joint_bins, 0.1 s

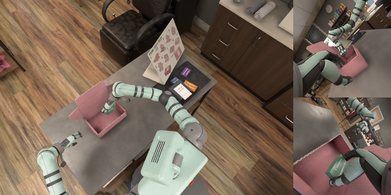R joints 69 34 -41 77 108 -86 -22, 576 -48 104, 17 0 -99, 1 100 0, 65, tips 13 1 104, 17 79 106, 3 79 105. L joints 46 54 -20 82 141 -88 -37, 538 218 129, 7 -42 -90, -15 89 -43, 40, tips 13 -13 105, 18 -65 105, 3 -65 105. Torso joints 238. Base. Camera 76 171 1252, 30 -35 -89, -70 -71 4

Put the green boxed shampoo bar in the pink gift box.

121 124 127 124 121 135 119 159 128 128 128 128 128 128 128 128 128 128 128 128 128 128 128 128 125 128 128 128 128 128 128 128 128 128 128 128 128 128
